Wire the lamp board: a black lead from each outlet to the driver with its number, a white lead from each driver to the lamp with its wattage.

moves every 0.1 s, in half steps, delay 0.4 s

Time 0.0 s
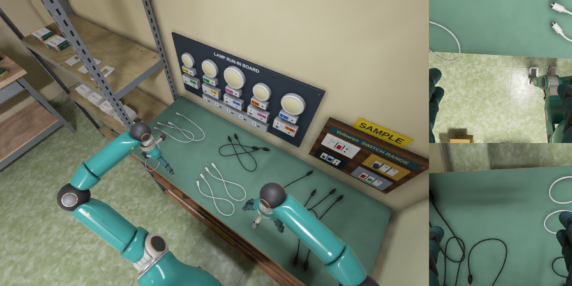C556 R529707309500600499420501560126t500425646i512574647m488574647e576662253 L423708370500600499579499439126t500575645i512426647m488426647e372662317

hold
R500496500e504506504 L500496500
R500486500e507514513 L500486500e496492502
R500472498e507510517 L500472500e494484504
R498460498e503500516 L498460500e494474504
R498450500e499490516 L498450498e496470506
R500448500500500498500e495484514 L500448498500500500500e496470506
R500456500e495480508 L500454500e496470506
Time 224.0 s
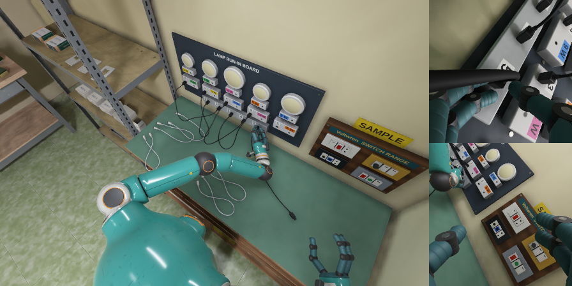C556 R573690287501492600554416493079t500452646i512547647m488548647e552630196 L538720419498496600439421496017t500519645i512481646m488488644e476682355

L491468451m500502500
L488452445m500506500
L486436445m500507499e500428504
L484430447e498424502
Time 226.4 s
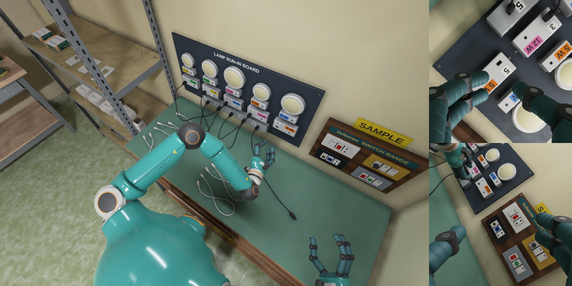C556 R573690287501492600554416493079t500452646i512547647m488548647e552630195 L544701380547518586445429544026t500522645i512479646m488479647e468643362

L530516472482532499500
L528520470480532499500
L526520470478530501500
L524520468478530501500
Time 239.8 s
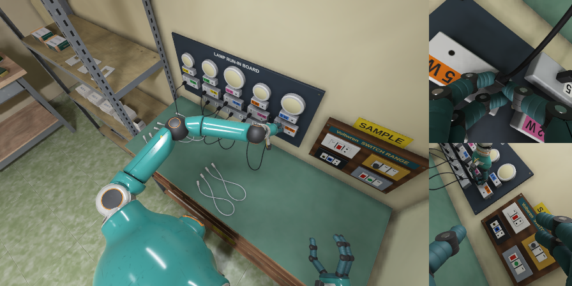C556 R573689286501492600554416493079t500452646i512547647m488548647e552630195 L554702408547565559412542523000t500510644i512487645m488502641e452660382

L504502524
Lt500480490i500518494
L502502522
L499502510
L496500498t500485493i500514495
L498500498t500496498i500506498m500501500
Lt500502500i500501499m500499500
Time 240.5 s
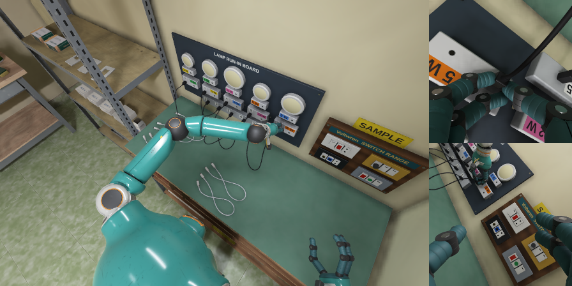C556 R573689286501492600554416493079t500452646i512547647m488548647e552630195 L554702408547565559412542524000t500510644i512486645m488502641e452660382

Lt500503500i500499499m500498500
L500500500t500503500i500498499m500496500
Lt500504500i500497500m500496501
Li500498500m500497500
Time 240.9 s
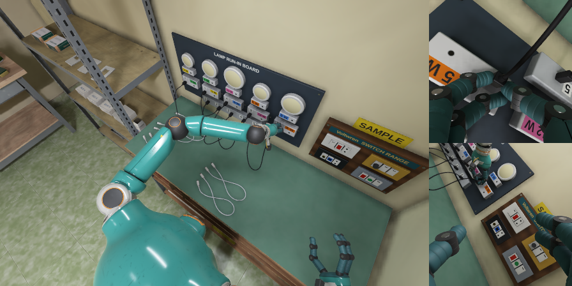C556 R573690287501492600554416493079t500452646i512547647m488548647e552630196 L553702408547565560412542523000t500510644i512485647m488501642e452660382

hold
L498498498t500504500i500496500m500491502
L494494494t500505500m500486503
L489486485t500505501i500499501m500486504
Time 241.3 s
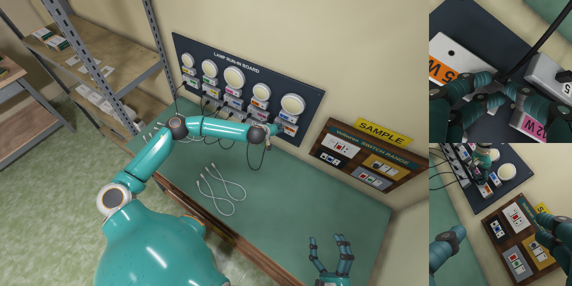C556 R573690287501492600554416493079t500452646i512547647m488548647e552630196 L553702408547565560412542523007t500514644i512482646m488498642e452660382

L482478477t500504501m500490503
L476470466i500501500m500494502
L465462454e481466507
L458454443
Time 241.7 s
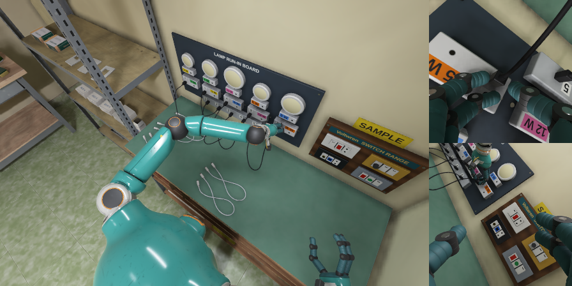C556 R573690287501492600554416493079t500452646i512547647m488548647e552630195 L553701407547565560412542523019t500519645i512479646m488488644e451659383

L458456445i500499500m500499500
L465466454
L482482475m500499500
hold
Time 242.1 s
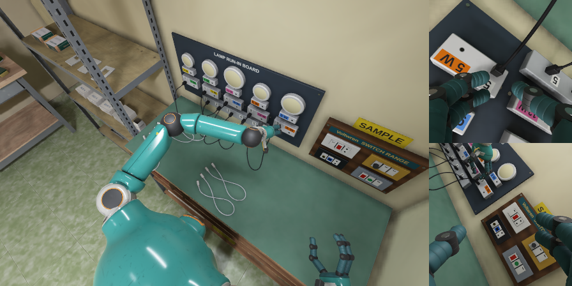C556 R573690287501492600554416493079t500452646i512547647m488548647e552630196 L546693398547564560412542523025t500522645i512480646m488480646e446653385

hold
L500500500
hold
Lt500508503i500492503m500492503
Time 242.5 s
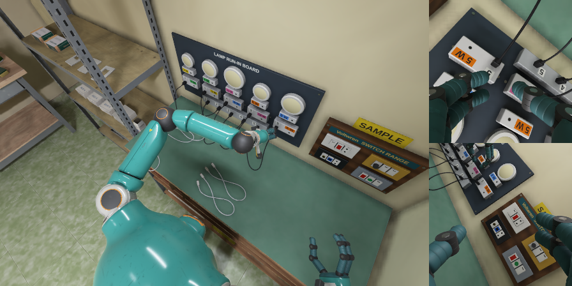C556 R573690287501492600554416493079t500452646i512547647m488548647e552630196 L540687390547564560412542523026t500522645i512479646m488479646e444650385

Lt500522505i500478504m500478504
Lt500543503i500461503m500461503
Lt500544497i500460498m500460498
Lt500529495m500472496
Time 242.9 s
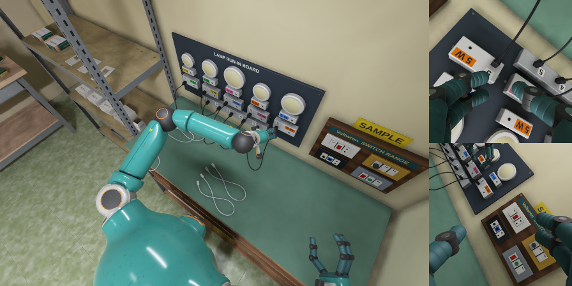C556 R573690287501492600554416493079t500452646i512547647m488548647e552630196 L540687390547564560412542523026t500522646i512479646m488479646e444650385

Lt500516495i500482496m500482496
hold
hold
L477504488500496504500t500496500i500504500m500504500
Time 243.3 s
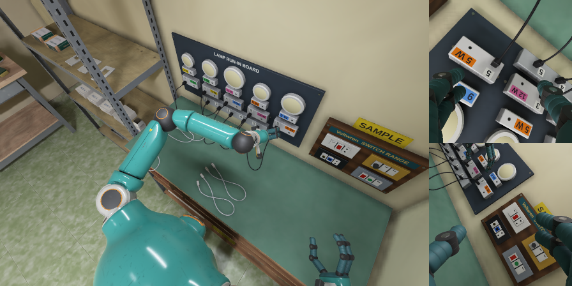C556 R573690287501492600554416493079t500452646i512547647m488548647e552630196 L540687390547565560412542523110t500566649i512439650m488439650e444650385

L451508479499494508500t500487500i500512500m500512500
L429512489501488512500t500488500m500511500
L411518510501484516500t500490499i500510499m500510499e463488514
L404524526499482520500t500493499i500510499m500510499e453488517
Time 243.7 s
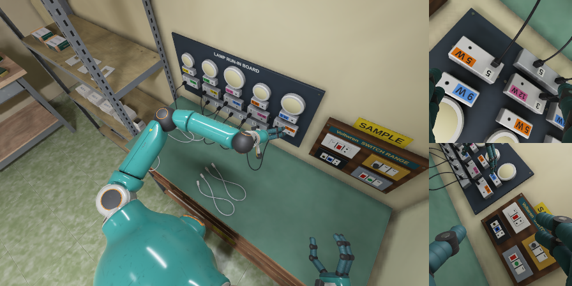C556 R573690287501492600554416493079t500452646i512547647m488548647e552630196 L539687390546565561412542523126t500576645i512426647m488426647e443649385

L405526534499482518500t500494500i500511500m500511500
L405528538499484516500t500494500i500512500m500512500
L407526540497484516500t500493500i500512498m500512497
L407526542497484514500t500492500i500512494m500512493
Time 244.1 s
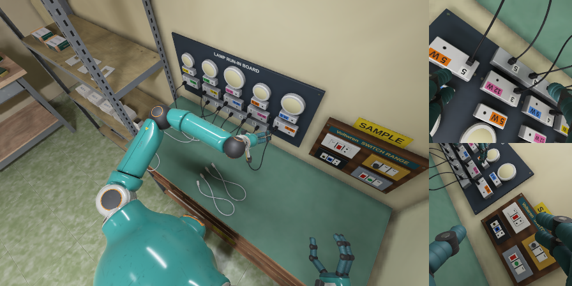C556 R573690287501492600554416493079t500452646i512547647m488548647e552630196 L522690389534568565407533514104t500561646i512440647m488441647e435647388

L407528542497486512500t500492500i500513487m500513486e433500511
L407528540497486512500t500492498i500512486m500512487
L407528538497486510500t500491494i500511490m500511491
L405530538497486508500t500491491i500510496m500510497
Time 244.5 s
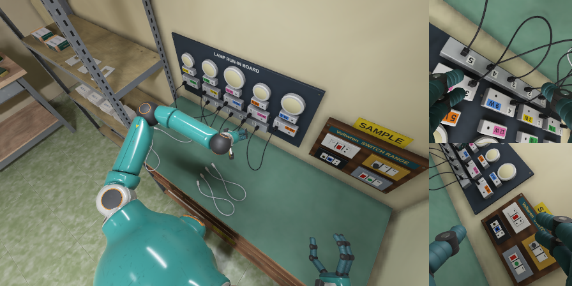C556 R573690287501492600554416493079t500452646i512547647m488548647e552630196 L501696398517572567402521502081t500554645i512455645m488456645e422649393

L405528538498486506500t500489488i500506499m500506499
L405528538496486506500t500489490i500505500m500505500
L405530536496486506500t500491493i500504500m500504500
L405530534498486504500t500493497e423496483
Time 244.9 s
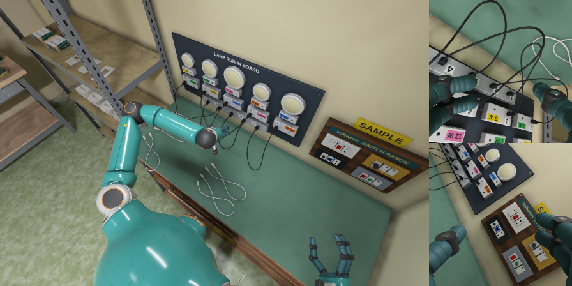C556 R573690287501492600554416493079t500452646i512547647m488548647e552630196 L480702407505574567401514492054t500542642i512471631m488471631e405650394

L406528532498486502500t500494499e417496478
L404528532496488500500t500495500e418498472
L402532529496488500500t500496500
L404528530498486500500t500495499i500503499m500503499
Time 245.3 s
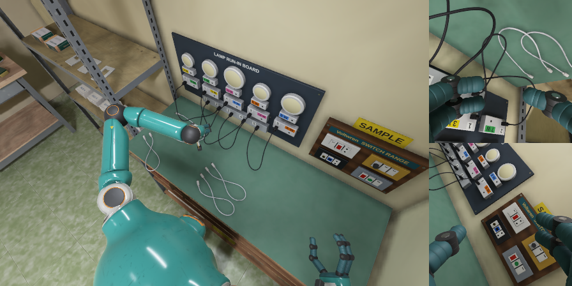C556 R573690287501492600554416493079t500452646i512547647m488548647e552630196 L458709415495576565402509481035t500529630i512477631m488478631e387651392

L402534525498486500500t500500499i500501500m500501500
L402532525498486498500t500498499i500503499m500503499
L400532523498486496500t500500501i500499500m500499500
L402532521500486494500
